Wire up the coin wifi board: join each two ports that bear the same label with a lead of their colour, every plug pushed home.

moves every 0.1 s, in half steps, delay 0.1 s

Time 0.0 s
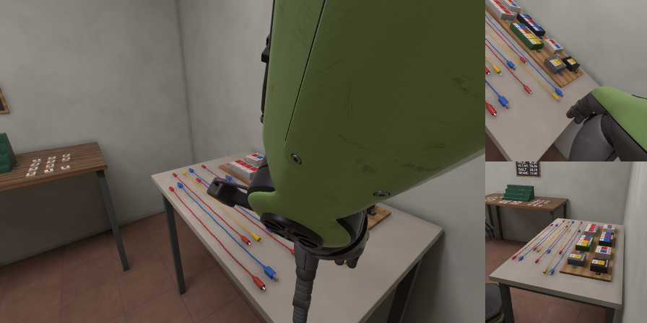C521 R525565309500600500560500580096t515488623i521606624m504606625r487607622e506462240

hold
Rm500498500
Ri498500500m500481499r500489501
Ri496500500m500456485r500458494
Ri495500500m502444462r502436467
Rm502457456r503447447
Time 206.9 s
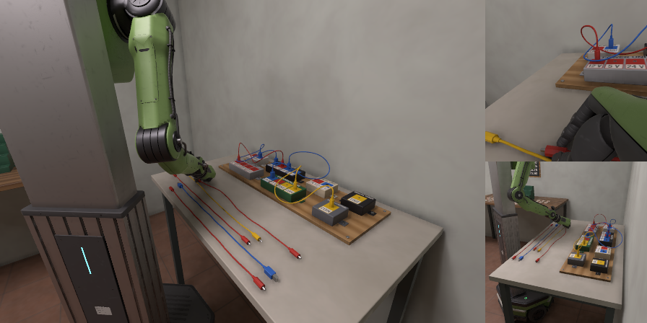C521 R449611489454575548573500569003t517531625i519553626m506545565r490539558e449538387

hold
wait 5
R500508504t498498500i496510499m500500507r500502507
R500506504t497491499i494521497
Rt497490499i494523496
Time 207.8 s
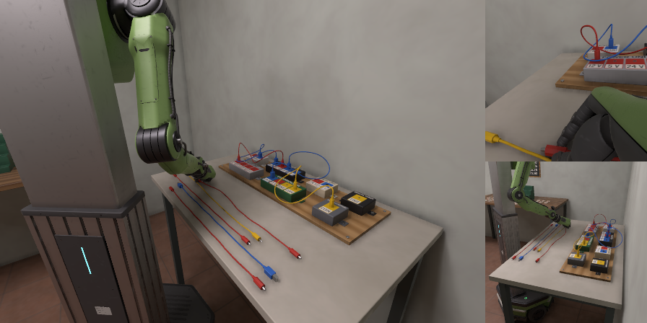C521 R449611489454575548573500569007t517531624i516560625m506545570r490539564e449538387

R500504504t497489499i497515498m500499504
Rt497489501i500503501m500499503
Rt496490501i501496502
R498506499t496491502i501495502
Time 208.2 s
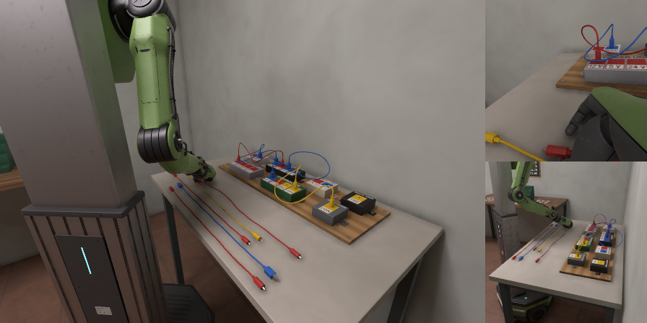C521 R449611490455575548573500569019t516525623i514575624m507544573r490540566e449538387

Ri501496501
R499508497
R499510497
Rt496492501
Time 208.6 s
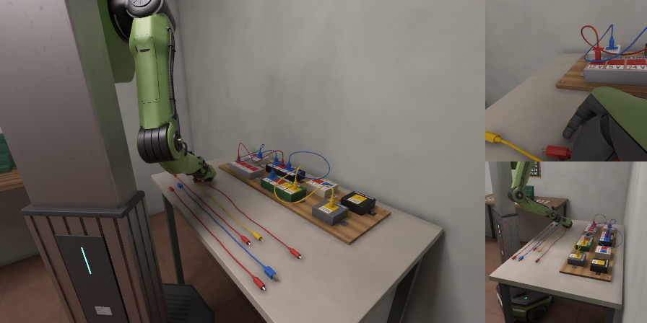C521 R449611490455575549573500569018t516524624i515570625m507544574r490540566e449538387

hold
R498510499
hold
Rt497498501i500496500
Rt498501501i499495500
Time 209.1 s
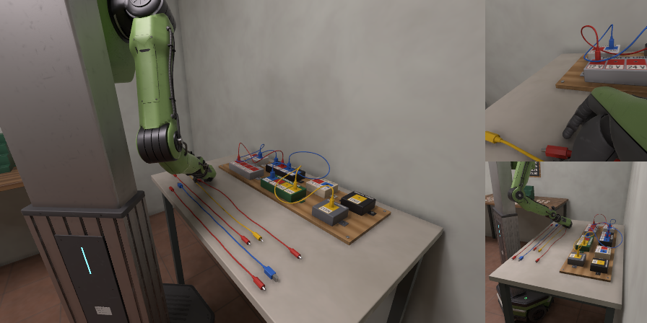C521 R449611490455575549573500569018t516524624i516570625m507544574r490540566e449539387

Rt499502501
Rt499503500i500495500
Rt499504500i501494500
Rt499505500i501493500
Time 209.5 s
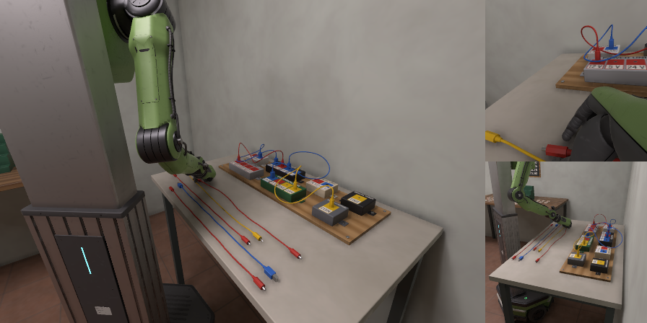C521 R449611489455575549573499569014t516526624i515566626m507544574r490540566e449538387

Ri500493500
Rt498500500i500493500
Ri500492499
Ri501491499
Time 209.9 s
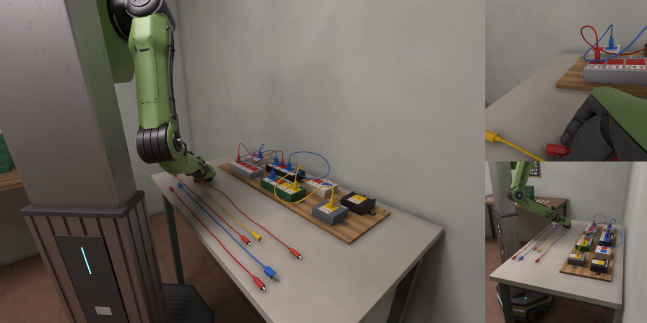C521 R449611489455575549573500569011t517527625i516561627m507544574r490540566e449538387

Ri501492499
Ri501494499
hold
Rt498508499i501493498
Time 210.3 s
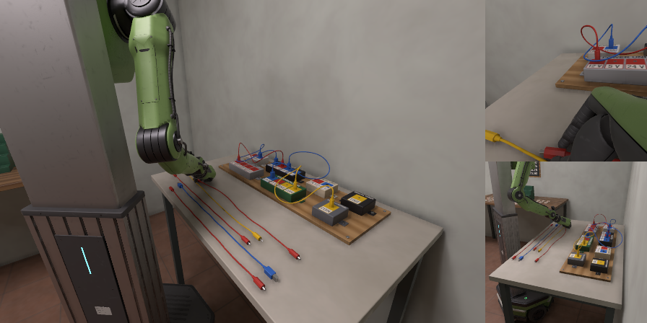C521 R449611489455575548573500569007t517527624i517553626m507544574r490540566e449538387

Rt499514497i502487495m500500497r500501498
Rt499520494i503482492r500500497
Ri503482492m500500497
Rm500500497r500500497
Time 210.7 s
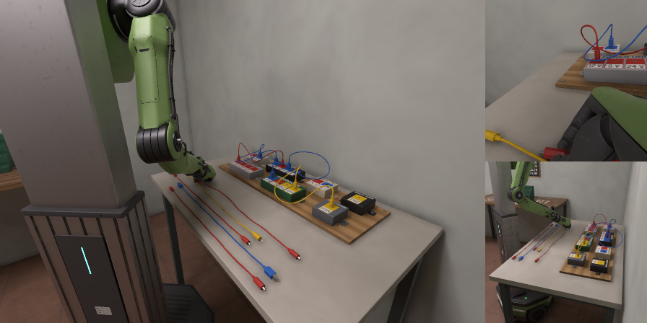C521 R449611489455575548573500569004t517528624i518550625m507544571r490540563e449538387

Rm500500497r500500497
Rt499519495m500500497
Rm500500497r500501497
hold
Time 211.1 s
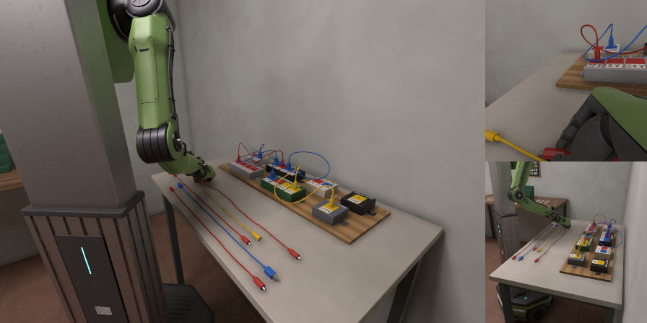C521 R449611489454575548573500569004t517528624i519550625m507544568r490540560e449538387

Rm500500497r500501497
hold
Rm500500497r500501498
hold
hold
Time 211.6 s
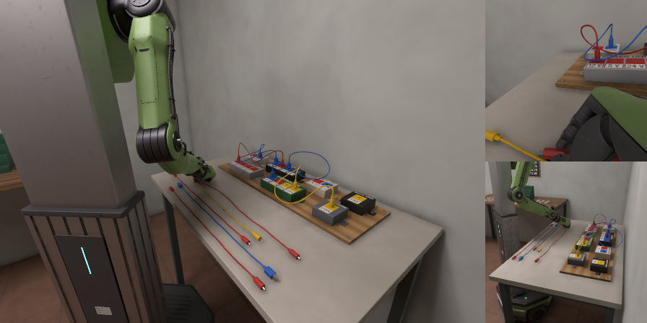C521 R449611489454575548573500569004t517528624i519550625m507544563r490542556e449538387

Rm500501499r500498501
hold
hold
Rr500498501
hold
Rr500498501
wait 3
R502506505t497501500i497511500m500499511r500502507
R502504505t497496500i496526498
